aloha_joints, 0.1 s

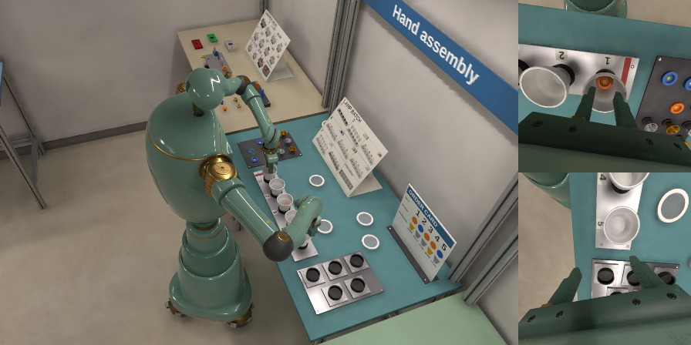R joints 81 77 -104 122 -130 84 -83, 330 -358 154, -1 0 -100, 96 30 -1, 85. L joints 76 30 -107 109 91 -85 103, 358 103 93, 1 0 -100, 11 99 0, 32. Torso joints 461. Base. Camera -170 -1174 1547, 24 64 -73, 94 -33 2
[1.322, 0.516, -1.864, 1.899, 1.594, -1.486, 1.806, 0.29, 1.421, 1.342, -1.815, 2.129, -2.265, 1.468, -1.457, 0.77, 0.461, 0.000, 0.000, 0.000]

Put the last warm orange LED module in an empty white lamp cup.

[1.380, 0.599, -1.857, 1.984, 1.646, -1.513, 1.789, 0.29, 1.421, 1.341, -1.815, 2.130, -2.267, 1.469, -1.455, 0.77, 0.461, 0.000, 0.000, 0.000]
